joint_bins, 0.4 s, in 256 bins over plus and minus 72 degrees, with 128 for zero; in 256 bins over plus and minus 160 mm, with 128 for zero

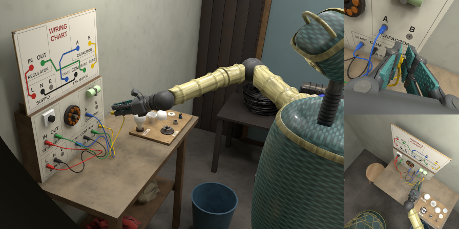R joints 93 48 81 114 21 53 82, 880 -120 186, 90 21 -37, 23 -97 0, 11. Torso joints 568. Camera 15 937 907, 43 -77 -48, -86 -51 5

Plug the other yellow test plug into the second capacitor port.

127 121 130 120 128 138 132 14 129
